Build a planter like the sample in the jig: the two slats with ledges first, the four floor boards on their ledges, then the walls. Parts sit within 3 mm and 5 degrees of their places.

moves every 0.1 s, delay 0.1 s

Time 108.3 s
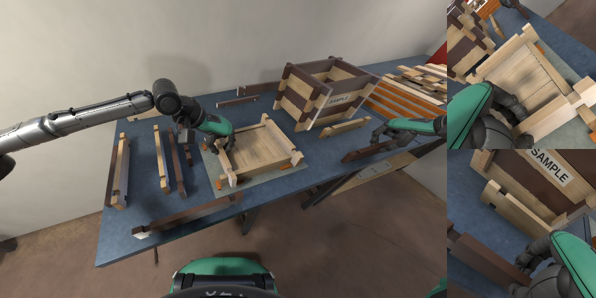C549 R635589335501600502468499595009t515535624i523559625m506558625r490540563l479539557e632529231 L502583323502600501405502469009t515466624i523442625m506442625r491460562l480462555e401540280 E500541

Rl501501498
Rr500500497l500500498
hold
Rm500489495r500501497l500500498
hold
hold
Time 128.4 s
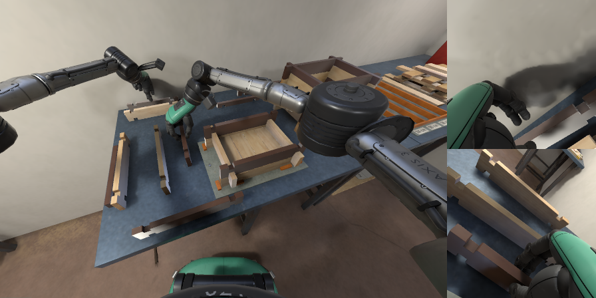C549 R466587344498600500406498467009t515535624i523559625m506558625r491540561l480538554e548533298 L424582399496599513528513405028t515475624i524432625m507432625r490459566l479461559e410527287 E500541

R501463499
R505458497
R511459493e518478502
R523460485e536477501
R536463477499499500500e551481498
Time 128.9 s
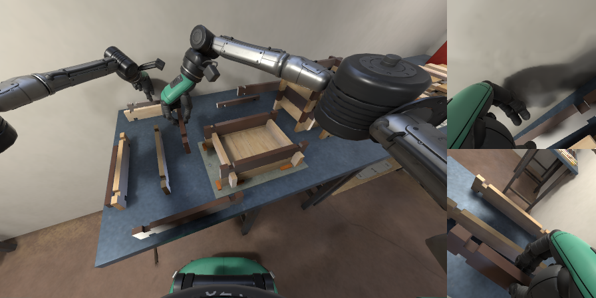C549 R470568342498600501406498467009t515535624i523559625m506558625r491540561l480538554e553524298 L424582399496599513528513405028t515475624i524432625m507432625r490459566l479461559e410527287 E500541

R547476470499498501500e561491494
R551491467499498501500e564498488
R549500468498498501500e558502484
R542504472498498501500e546504484
R529506480e533504486
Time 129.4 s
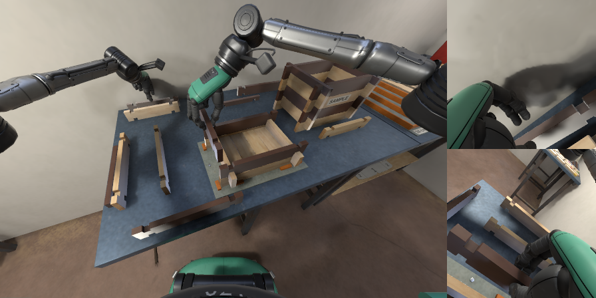C549 R494560327496600500407496464009t515535624i523559625m506558625r491540561l480538554e583520294 L424582399496599513528513405028t515475624i524432625m507432625r490459566l479461559e409527287 E500541

R516507488499499500500
R507505495
hold
hold
hold
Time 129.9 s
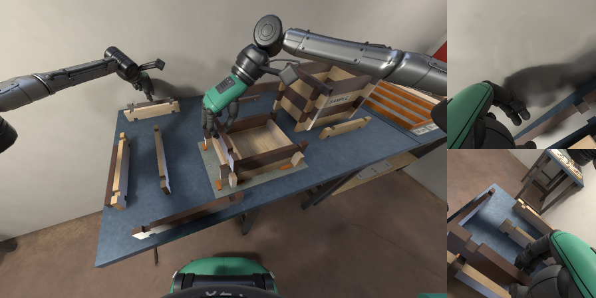C549 R500562323496600499407496463009t515535624i523559625m506558625r491540561l480538554e593521290 L424582399496599513528513405028t515475624i524432625m507432625r490459566l479461559e409527287 E500541

hold
hold
hold
R499499499
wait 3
R501501500501500501500 L502508500t500496500i500505500m500505500
R502502500502500501500 L503516501
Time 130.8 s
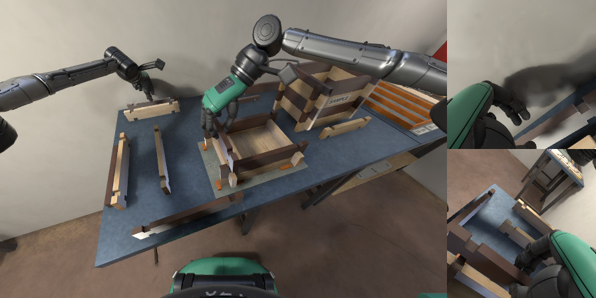C549 R500562323496600499407496463009t515535624i523559625m506558625r491540561l480538554e593521290 L424582399496599513528513405028t515475624i524432625m507432625r490459566l479461559e410527287 E500541

R502503500502500501500 L502517501t500496500i500505500m500505500
R501504500 L501512500t500496500i500505500m500505500
R500507499 L500507500i500505500m500505500
R500511499 L500503500t500497500i500505500m500505500
R500512499 L500501500t500496500i500504500m500504500
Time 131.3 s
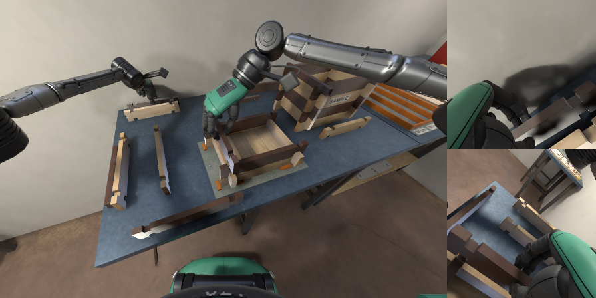C549 R500564323495600502407496463009t515535624i523559625m506558625r491540561l480538554e594522289 L425589399496599512528513405014t515469624i524440625m507440625r490459566l479461559e411531288 E500541

R500510500 Lt500499500i500501500m500501500
R500508500501500500500 Lt501491497i499504498m499504497r500500499l500499499
R500507500 Lt502483494i498508497m499508496r500500497l500500498
R500504499 L500500499t503478492i498510496m499510495l501500497
Li498510496r500500497l501499497
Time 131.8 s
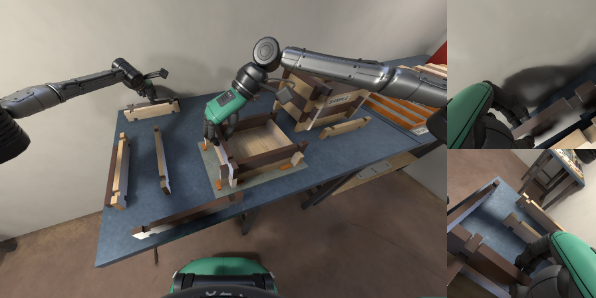C549 R500570323495600502407496463009t515535624i523559625m506558625r491540561l480538554e594525289 L425589399496599513528513405010t515467624i524442625m506442625r490459565l479461558e411531288 E500541

Li498511496m499511496r500500497l501499497
Lt502480492m499511495
Lr500500498l501502499
Lm500510495
hold
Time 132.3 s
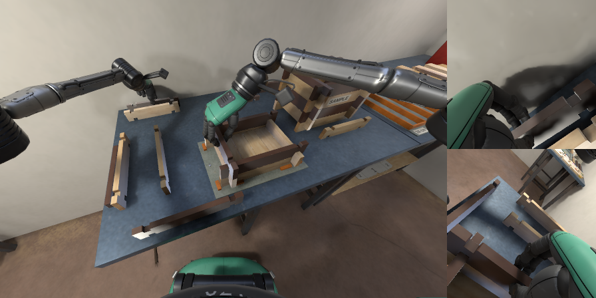C549 R500570323495600502407496463009t515535624i523559625m506558625r491540561l480538554e595525289 L425589399496599513528513405009t515466624i523443625m505443625r490460560l479461554e411531288 E500541

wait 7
R500500500t501511497i499495499m500494498
Rt500501500i500499500m500499500 L500499500
R500499500t500499500i500501500m500501500 L500493500
Rt500499500i500502500m500502500 L500485500
Rt500499499i500502499m500502499 L500474500
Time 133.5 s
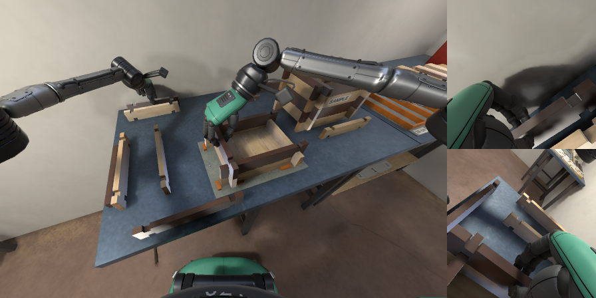C549 R500570323495600502407496463012t515533625i523560625m507559626r491540561l480538554e595525289 L425588399496599513528513405009t515466624i523443625m506443625r490460560l480462554e411530288 E500541

R500498500t500498500i500503500m500503500 L502467499
R500492500t500493500i500508500m500508500r500500502l500500501 L510467495500505500500
R500485499i500507501l500500502 L519471490500511500500
R500478499i500504500l499501504e499488500 L532478484500518500500e487489491
R501475500r500500502 L545483479500525500500e487490490
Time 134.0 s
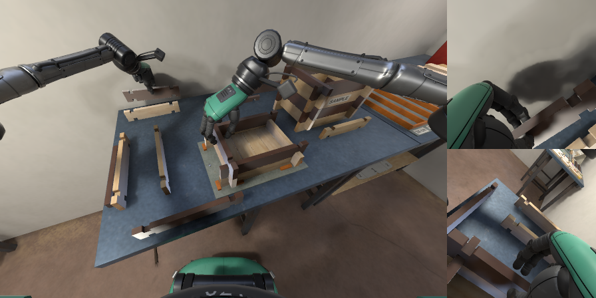C549 R500566323494600502407496463027t515526624i523568625m507567626r491540563l479538556e594524289 L431572397497599513517514402009t515466624i523443625m506443625r490460560l480462554e408525286 E500541

R507483500l500501503 L553486474499529500500
R515495500500502500500r499500502 L557486473499529500500
R530502501499503500500 L558486473499528500500
R543503502499505500500 L559486473499528500500
R553503501499506499500e534502474 L559486473499526499500e507496505
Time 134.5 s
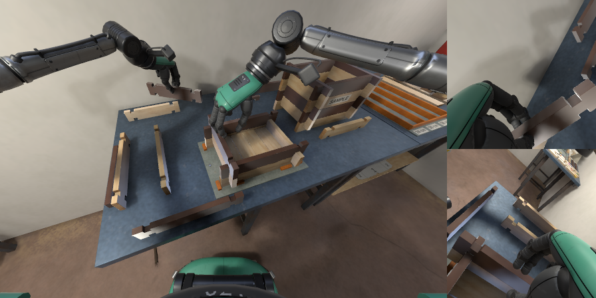C549 R510561323495600502406496466028t515525624i523568625m507568626r490540565l479539559e599521286 L460565383503599513467513406009t515466624i523443625m506443625r490460560l480462554e404522283 E500541

R558503501500506499500e534501470 L560486472499525499500
R560503502500506499500e532503468 L559488472499523500500
R560504502499507499500e528504468 L558491473499522500500
R560504502499507499500e524505469 L558496473499520499500
R559504502499506499500e521505469 L558498474499518499500
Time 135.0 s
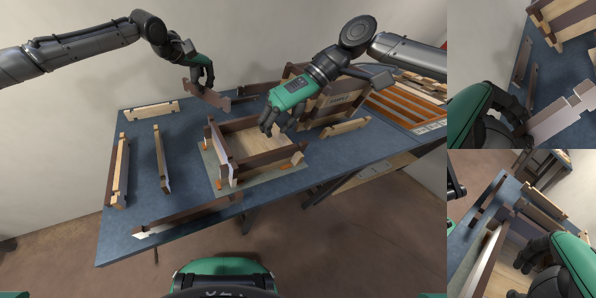C549 R541563324496600502403497478028t515525624i523568625m507568626r490540565l479539559e617523270 L491559369507599509431512429009t515466624i523443625m506443625r490460560l480462554e409521287 E500541

R560504501499506499500e517504472 L558499473500517500500
R560503502499507499500e514501474 L558499473500516500500
R560504502499507499500e512501475 L558500473500515500500
R559504502499506499500 L558499473500513499500
R554508501499506499500 L557500473499511500500
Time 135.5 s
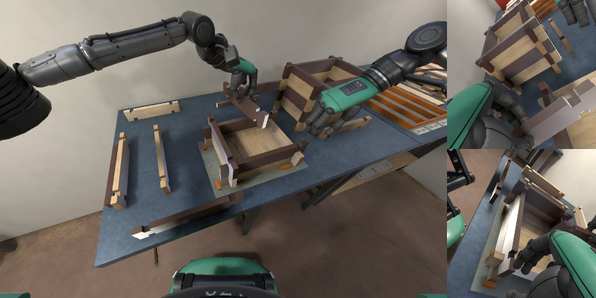C549 R573565326497600502401497490028t515525624i523568625m507568626r490540565l479539559e626525255 L522559354510599506413511453009t515466624i523443625m506443625r490460560l480462554e424521294 E500541

R547510501499505499500 L556500474499510500500
R534512501500504499500 L551502476500508500500e535498505
R521511501500502499500 L543504480501506499500e530498503
R509506500500501499500 L529505486501504499500
R502502500 L516507492
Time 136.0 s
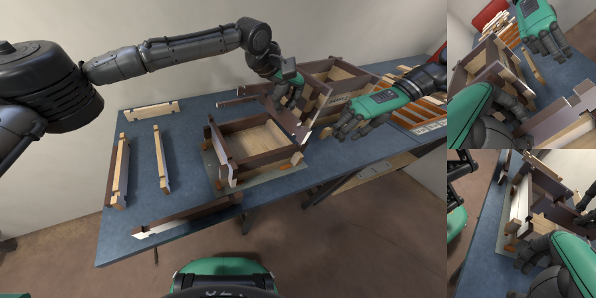C549 R592571327498600501400498497028t515525624i523568625m507568626r490540565l479539559e628526249 L549560342510599504406511467009t515466624i523443625m506443625r490460560l480462554e443521298 E500541

L506504497
hold
hold
hold
L499503499500501500500
L498507498500502500500
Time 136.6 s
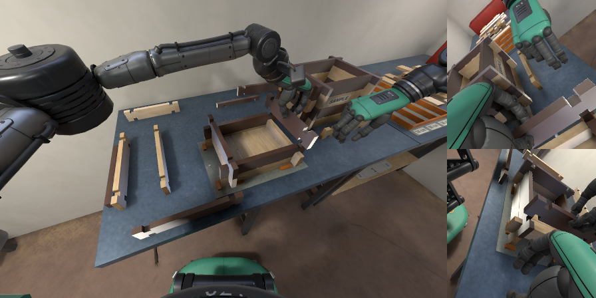C549 R593571327498600501400498497028t515525624i523568625m507568626r490540565l479539559e628526249 L552562340511599504406512467009t515466624i523443625m506443625r490460560l480462554e446522298 E500541

L498510498
L499512499
L499512500
L500510500
L500508499
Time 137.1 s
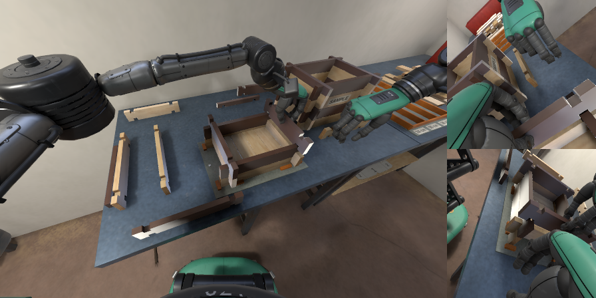C549 R592571327498600501400498497028t515525624i523568625m507568626r490540565l479539559e628526249 L551567340511599504406512469009t515466624i523443625m506443625r490460560l480462554e445525298 E500541

L500508499
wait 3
Lt501485494i499508497m500508496l499500500
L500499500t500495498i500503499m500503499l499500500
Lt500501500i500499500m500499500l501500500
Lt500501500i500498500l501500500
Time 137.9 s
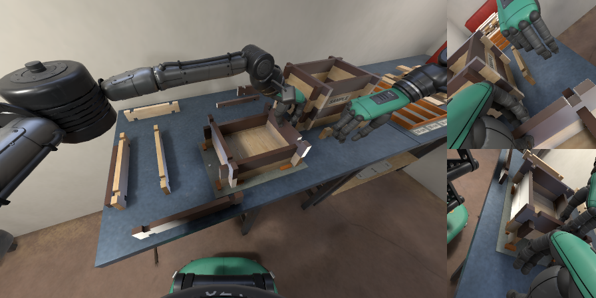C549 R592571327498600501400498497028t515525624i523568625m507568626r490540565l479539559e628526249 L551570340511599504406512469010t515468623i524443625m506443625r490460560l478462554e445526298 E500541

L499499500t500501500i499498500m500498500
L499497500t500502500i500498500m500497500
L500492500t500505500i500493500m500492500r500500501l500500501
L500486500t500506501i500492500m500491500r500500502l500499503
L500478499t500504501r500500504e501487500
L499474499i500497500m500497500r500500504l500499503
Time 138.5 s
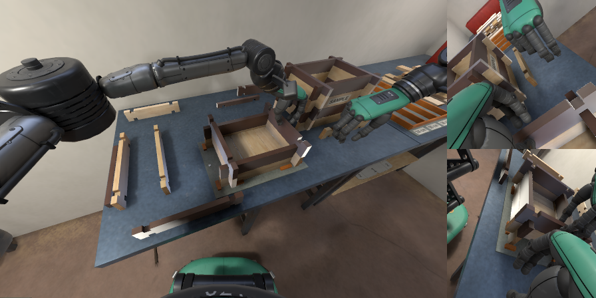C549 R592571327498600501400498497028t515525624i523568625m507568626r490540565l479539559e628526249 L551567340511599504406512469023t515473624i523435625m506434625r490460561l479462555e445525298 E500541

L493479498500499501500r500500502
R498498500 L484487497500498501500r500500502l500500502
R492490500 L469492494499497501500
R482480500500499500500 L455493491499495501500e456493492
R466476500500498500500 L444492489499494501500r500500501e448490487
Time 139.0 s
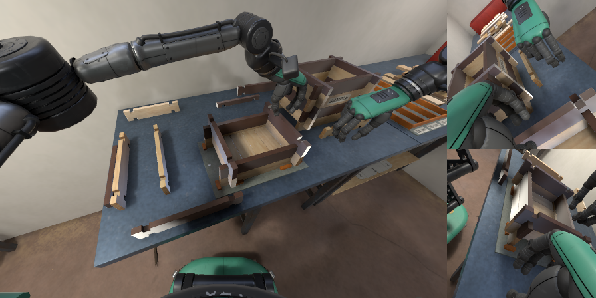C549 R591569327498600501400498497028t515525624i523568625m507568626r490540565l479539559e628526249 L544558338509599504406510466028t515475625i523432625m506432625r490460565l478461559e438520297 E500541

R452477500500497500500 L439492488499493501500
R442484500500496499500 L437494488499493502500
R437490501500495500500e489494524 L437493488499493502500
R436495501500495500500e486493527 L438493488498493502500
R436498500500496500500e484494528 L438492488498492502500
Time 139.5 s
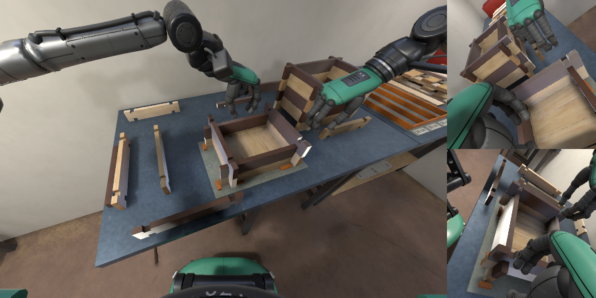C549 R566560327499600501400499491028t515525624i523568625m507568626r490540565l479539559e625524258 L513554333507600505411508455028t515475625i523432625m506432625r490460566l478461559e410517287 E500541

R435500500501496500500 L437493488499493502500
R435500500501496501500 L437493487499493502500
R435500500501496501500 L437492488498493502500e464502455
R436500500500496501500 L438493488498493502500
R436500501500496500500e464495533 L438493488498493502500
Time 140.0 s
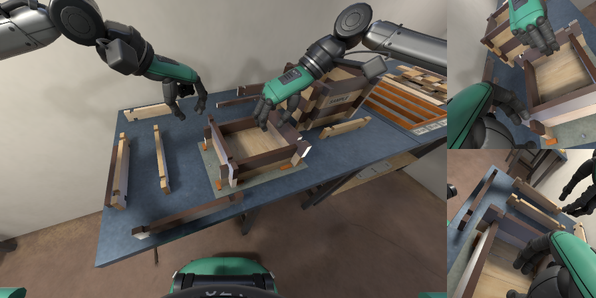C549 R528559326499600501402499482028t515525624i523568625m507568626r490540565l479539559e609521279 L476550325504600504419505442028t515475625i523432625m506432625r490460566l478461559e384519260 E500541

R436500501501496500500e460492531 L437493488498493502500
R435500501501496500500e457493528 L437492488499493502500
R435500501501496501500e451496527 L437492488499493502500
R436502500501495501500e449498523 L437493488498492501500
R436505501501495501500e446500519 L438493489498493501500
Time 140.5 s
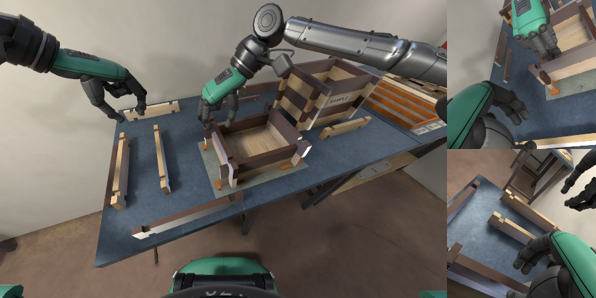C549 R496559326499600500403499475028t515525624i523568625m507568626r490540565l479539559e590518291 L446546320501600503426502432028t515475625i523432625m506432625r490460566l478461559e377523240 E500541

R436516501501496500500e443505515 L442493490499493502500
R436526501501496500500e440512511 L448492491499494502500
R440531501501496501500e442516506 L463492493499496501500
R447532501501497501500e446517501 L477493496499497501500
R462532501501498501500e459517498 L490495498
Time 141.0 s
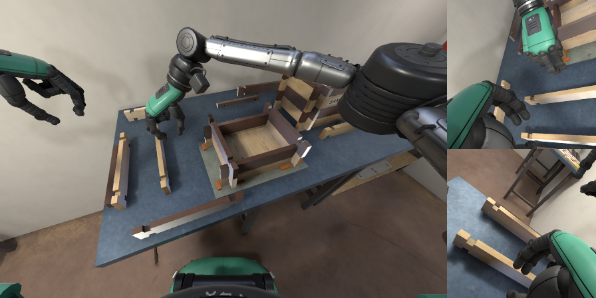C549 R462569326499600500406499467028t515525624i523568625m507568626r490540565l479539559e558522299 L418543314500600501435500424028t515475625i523432625m506432625r490460566l478461559e375526224 E500541

R477530501501498501500
R491519502
R498506501
hold
L500500500
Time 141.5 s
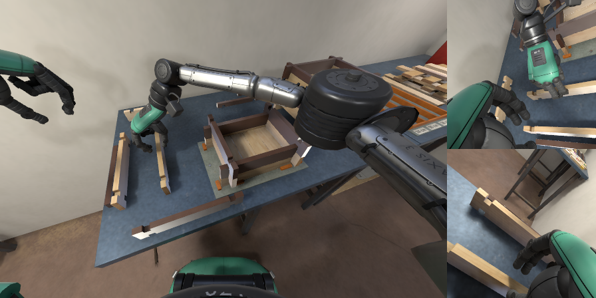C549 R450581326498600501407499464028t515525624i523568625m507568626r490540565l479539559e545529297 L415541314499600500436499423028t515475625i523432625m506432625r490460566l478461559e375526223 E500541

hold
hold
hold
R501500501
hold
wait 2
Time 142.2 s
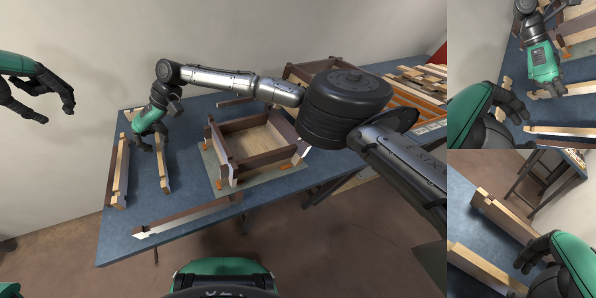C549 R450581327498600501407499465028t515525624i523568625m507568626r490540565l479539559e545529297 L415542314499600500436499423028t515475625i523432625m506432625r490460566l478461559e375526223 E500541

R500510498t500505500i500497500m500494499
R500520497499501500500
R500520498t500505500i500497501m500494500
R500515500t500504500i500497500m500495500
R500509500t500504500i500496500m500495500
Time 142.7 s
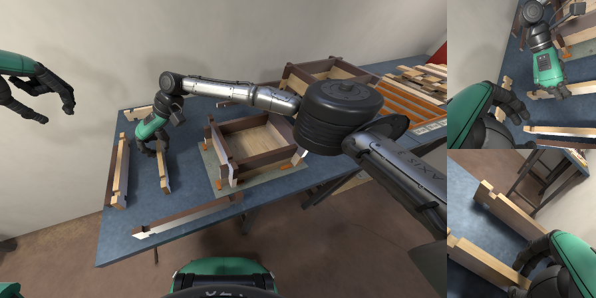C549 R450587326498600500406498465018t515530624i523565626m507562625r490540565l479539559e545532297 L415542314499600500436499423028t515475625i523432625m506432625r490460566l478461559e375526223 E500541

R500505499t500504500i500494500m500495500
Rt500499500m499500500
Rt500499500i500495500
Rt500506498i500498499m500496498
Rt501516496i499495498m500492497r500501498l500500498
Rt502523491i499492496m499489495r500500497
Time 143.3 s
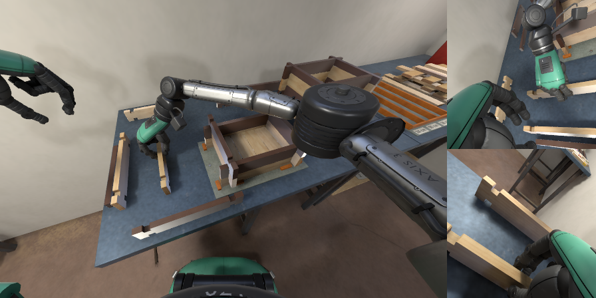C549 R450590326498600500406498465011t515532624i523558625m506558625r490540565l479539559e545534297 L415542314499600500436499423028t515475625i523432625m506432625r490460566l478461559e375526223 E500541

Rt502523491i498491496m499489495l501500497
Rt502522492r500500498l502499497
Rt502521492i498490496m500488495
Rl501499498
hold
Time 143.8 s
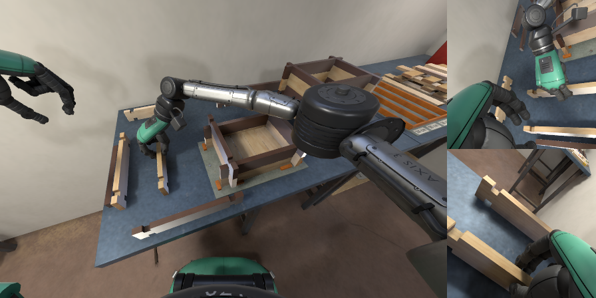C549 R450590326498600500406498465009t515535624i523559625m507558625r490540562l480539555e545534297 L415542314499600500436499423028t515475625i523432625m506432625r490460566l478461559e375526223 E500541

hold
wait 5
R500493500
R500484500
R500472500e501483501
R502462501500501500500e502477502
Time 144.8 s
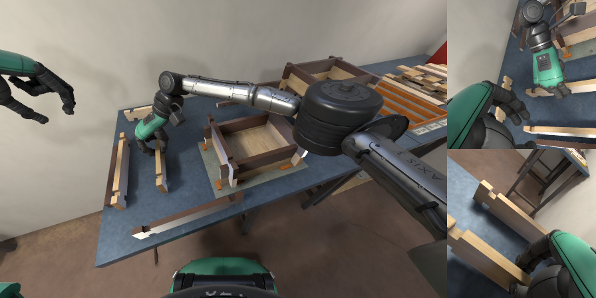C549 R450585326498600500406498465009t516535624i523559625m507558625r490540562l479538555e546533297 L415542314499600500436499423028t515475625i523432625m506432625r490460566l478461559e375526223 E500541

R509457504500506500500e514475502
R519457507500513500500e529475502 L501503500500501500500
R535457513500522501500e546471501 L503518500500504500500
R549459518499531501500e560467495 L505536500500508500500
R557465520499537501500e562464488 L510545501500516500500
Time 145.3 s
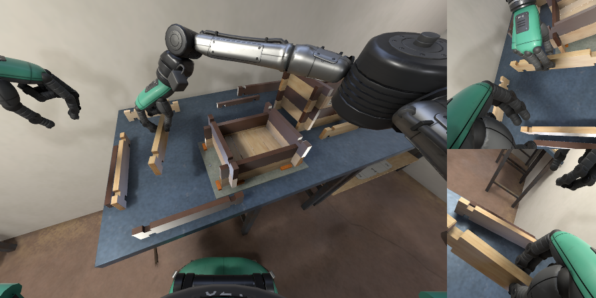C549 R461563330498600501401498489009t516535624i523559625m507558625r490540562l479538555e558519298 L416547314499600500433499426028t515475625i523432625m506432625r490460566l478461559e375526223 E500541

R560473520499539501500e559466481 L513547501500523500500
R561484521499540501500e553472477 L514550502500526499500
R561494522500540501500e544475475 L514553502500526499500
R560499522500540500500e537478474 L510548501500520500500
R559499521500539500500e528480476 L506537501500512500500
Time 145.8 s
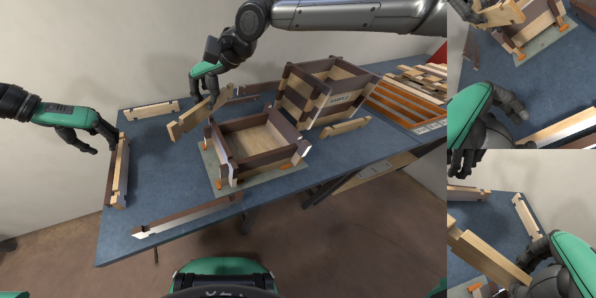C550 R493553341496600502418495557009t516535624i523559625m507558625r490540562l479538555e587502288 L423574315500600500408500460028t515475625i523432625m506432625r490460566l478461559e375527227 E500541

R555501518500536500500e523486479 L503520499500506500500
R548502516500532500500e516490484 L501506499
R533506511500522500500
R518508507500513499500
R508506503
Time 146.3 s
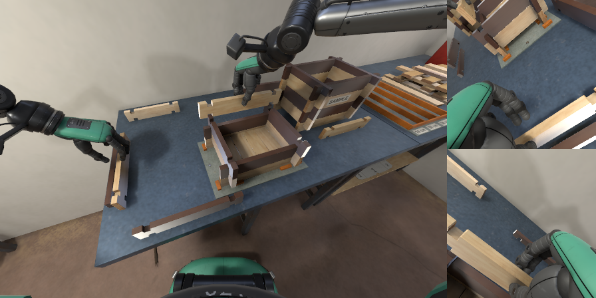C549 R517555350495600504459495591009t516535624i523559625m507558625r490540562l479538555e599496279 L424581315500600500405500467028t515475625i523432625m506432625r490460566l478461559e375528231 E500541

R502502501500502499500
hold
hold
hold
hold
R498501500500499498500 L500509501t500494500i500505500m500505500
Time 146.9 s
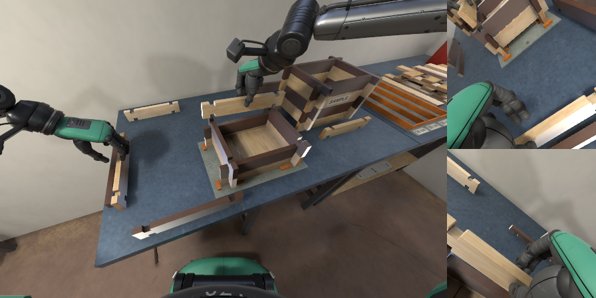C549 R518557350496600504463495593009t516535624i523559625m507558625r490540562l479538555e599497279 L424581315500600500406500467028t515475625i523432625m506432625r490460566l478461559e375528231 E500541

R498502499501499496500 L501518502
R498503499 L501518501500499501500t500494500i500505500m500505500
R498504499501500498500 L500514500t500495500i500505500m500505500
R499508499 L500508500t500495500i500505500m500505500
R500511499 L500504500t500495500i500505500m500505500
